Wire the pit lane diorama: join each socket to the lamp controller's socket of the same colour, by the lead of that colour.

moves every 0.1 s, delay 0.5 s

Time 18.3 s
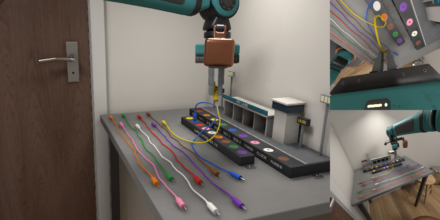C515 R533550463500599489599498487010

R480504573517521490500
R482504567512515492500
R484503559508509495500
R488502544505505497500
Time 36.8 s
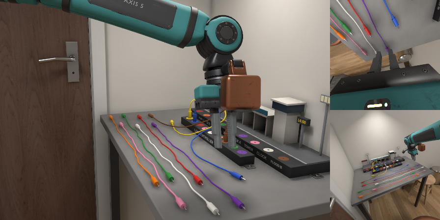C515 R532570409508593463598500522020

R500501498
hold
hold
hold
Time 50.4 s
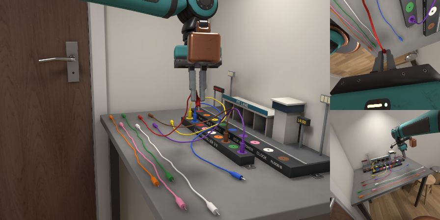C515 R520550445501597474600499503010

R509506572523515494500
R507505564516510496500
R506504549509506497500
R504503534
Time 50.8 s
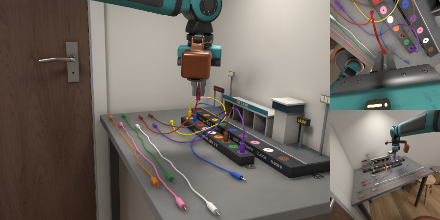C515 R523552470503599513598499481010

R501502519
hold
hold
hold
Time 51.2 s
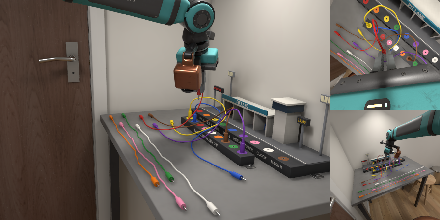C515 R526554493513593536594500466010

hold
hold
hold
hold
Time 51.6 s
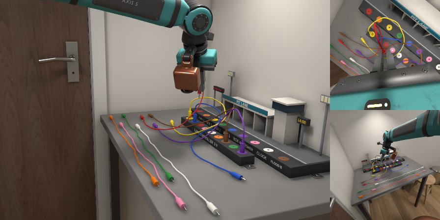C515 R527554500515592537594499465010

hold
hold
R500500501502500500500
R501502503505500499500
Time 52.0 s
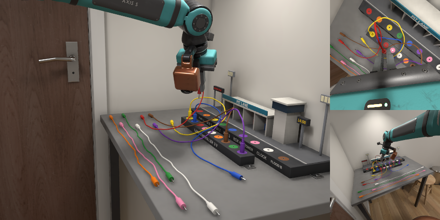C515 R527555500515592537594499465010

R503507508509500497500
R504513512512500496500
R505526513513500495500
R504539512512500495500
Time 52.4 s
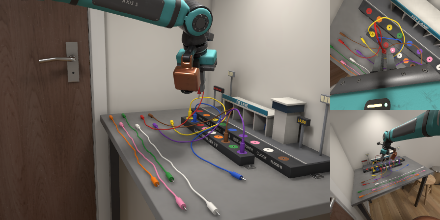C515 R527555500515592537594500465010

R503549508
R501551504
R500544501
R499533500
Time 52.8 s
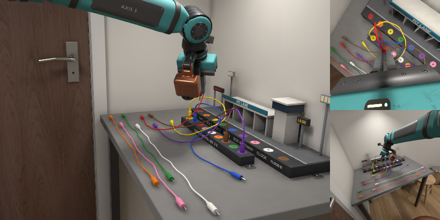C515 R528558503517587546594500465010

R498523499
R498518499
R499516499
R499514499
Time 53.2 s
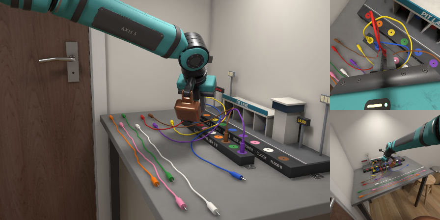C515 R529573506520582554594500465010

R499513499499500501500
R499509499
R499503499
R499498499
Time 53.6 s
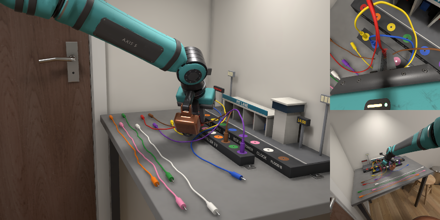C515 R529581506521581554594500465010

hold
R499497499
hold
hold
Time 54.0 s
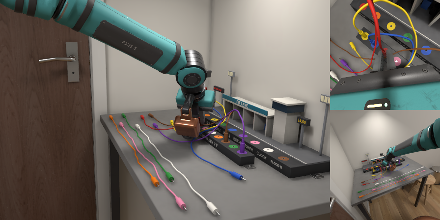C515 R529582505521581555594500465010

R499497499500500500510
hold
hold
hold
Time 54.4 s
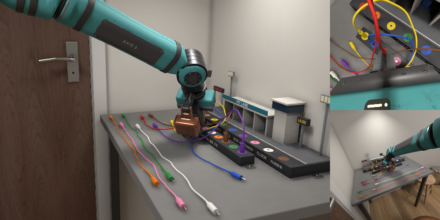C515 R529582505520582554594500465010

hold
hold
R499496498
R498491495
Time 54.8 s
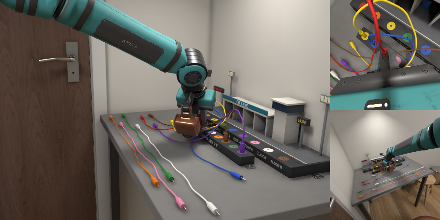C515 R529582505520582554594500465020

R495481488
R492468479
R488455471499498500500
R485445464498494501500
R482445466495483501500
R478453473491469502500
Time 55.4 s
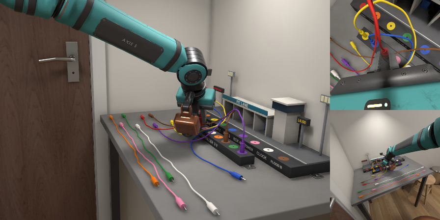C515 R529580505520582554594500465020

R476465485487456501500
R476477495484449500500
R476486502484447498500
R476493507484446496500
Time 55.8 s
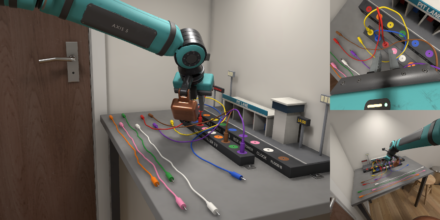C515 R525566495518582554595500468020

R475497510485446493500
R476499512486446491500
R477500513488447489500
R477501514489447488500
